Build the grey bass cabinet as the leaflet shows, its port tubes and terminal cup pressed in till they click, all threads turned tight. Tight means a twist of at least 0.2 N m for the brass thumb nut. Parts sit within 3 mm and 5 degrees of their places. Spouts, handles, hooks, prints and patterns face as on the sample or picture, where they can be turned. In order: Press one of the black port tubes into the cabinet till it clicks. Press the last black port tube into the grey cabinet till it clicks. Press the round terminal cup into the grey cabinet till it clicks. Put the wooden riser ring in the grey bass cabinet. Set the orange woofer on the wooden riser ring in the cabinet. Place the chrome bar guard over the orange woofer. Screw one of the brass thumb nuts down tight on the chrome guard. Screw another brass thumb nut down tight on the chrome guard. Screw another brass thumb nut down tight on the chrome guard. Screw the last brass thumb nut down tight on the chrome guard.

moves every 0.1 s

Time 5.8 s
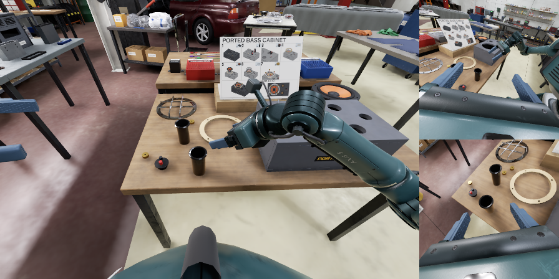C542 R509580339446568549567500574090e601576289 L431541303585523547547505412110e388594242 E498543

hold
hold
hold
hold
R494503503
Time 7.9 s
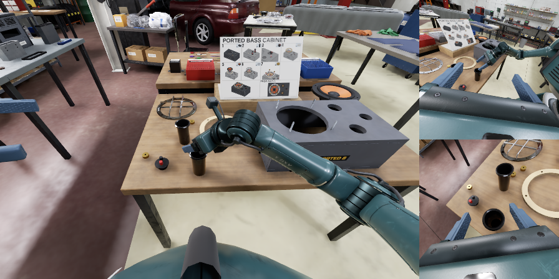C542 R489598351446568550568500574083e582584295 L431541303585523547547505412110e388594242 E498543

R501519502
R501522502
R501519501
R501515501
R500511500
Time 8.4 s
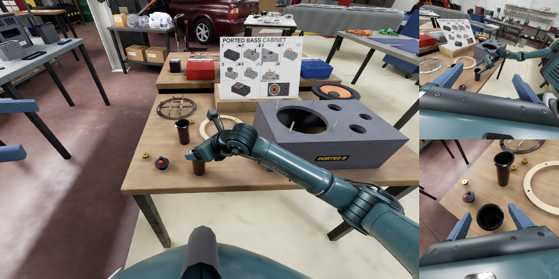C542 R489607351446568550568500574082e583588292 L431541303585523547547505412110e388594242 E498543

R500508500
R500504500
hold
hold
R500500500500500500470
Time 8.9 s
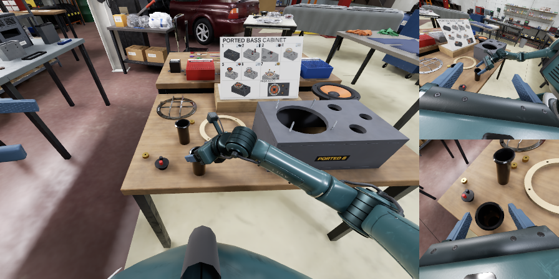C542 R489609351446568550568500574082e583589291 L431541303585523547547505412110e388594242 E498543

hold
hold
hold
hold
hold
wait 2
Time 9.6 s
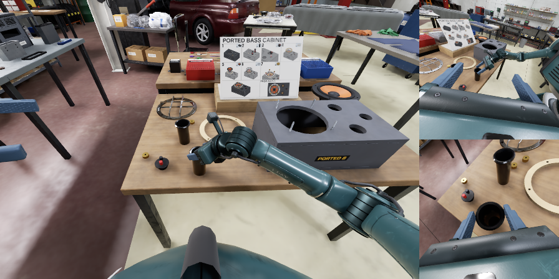C542 R489609351446568550568500574063e583589291 L431541303585523547547505412110e388594242 E498543

R500492500
R503483500500501500500
R512473502500505500500
R522467504499509501500
R531464505500513501500
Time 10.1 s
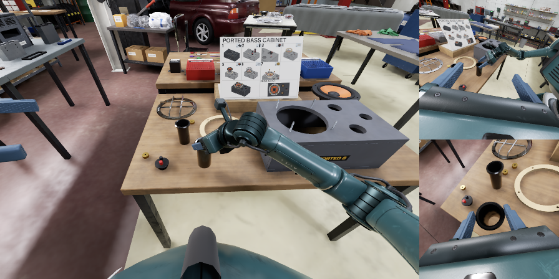C542 R496596353451568554574501567063e585585293 L431541303585523547547505412110e388594242 E498543

R537464506500516500500
R539463506500516500500
R540463506500516500500
R539464506500517500500
R538464505499517500500
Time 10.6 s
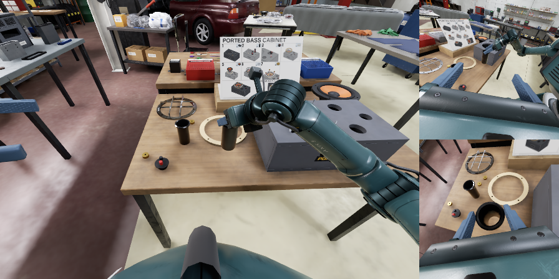C542 R517576356470568567592501540063e592578294 L431541303585523547547505412110e388594242 E498543

R539463505499517500500
R540463505500516499500
R540463505500516499500e513472506
R539464505500517500500e516466505
R540465505500517500500e519460502
